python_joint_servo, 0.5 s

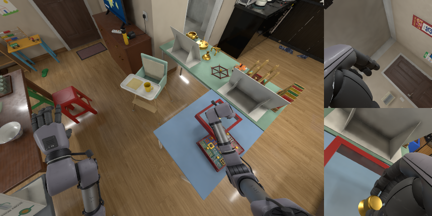R joints 7 22 93 -15 -92 77, 446 -512 144, 1 -1 -100, 18 -98 2, 19, tips 15 29 124, 22 64 125, 5 62 125, -12 42 56, -28 40 51. L joints -8 12 137 -27 -37 19, 482 344 449, 82 33 -46, -51 6 -86, 96, tips 15 12 123, 26 -105 124, 5 -106 125, -16 -106 122, -40 -102 103. Torso joints 548. Base. Camera 223 -15 863, 47 -11 -88, -23 -97 0
right.servo_j([0.118, 0.389, 1.616, -0.260, -1.598, 1.350])
right.gripper.move(0.019)
right.move_thumb(0.015, 0.029, 0.124)
right.move_index(0.022, 0.064, 0.125)
right.move_middle(0.005, 0.062, 0.125)
right.move_ring(-0.012, 0.042, 0.056)
right.move_little(-0.028, 0.040, 0.051)
left.servo_j([-0.136, 0.202, 2.392, -0.474, -0.639, 0.335])
left.gripper.move(0.096)
left.move_thumb(0.015, 0.012, 0.123)
left.move_index(0.026, -0.105, 0.124)
left.move_middle(0.005, -0.106, 0.125)
left.move_ring(-0.016, -0.106, 0.122)
left.move_little(-0.040, -0.102, 0.103)
torso.move(0.548)
base.move(0.000, 0.000, 0.000)

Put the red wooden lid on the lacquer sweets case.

right.servo_j([-0.260, 0.462, 2.002, -0.227, -1.707, 1.527])
right.gripper.move(0.004)
right.move_thumb(0.017, 0.049, 0.118)
right.move_index(0.021, 0.054, 0.122)
right.move_middle(0.005, 0.051, 0.121)
right.move_little(-0.027, 0.040, 0.051)
left.servo_j([-0.135, 0.198, 2.391, -0.476, -0.638, 0.333])
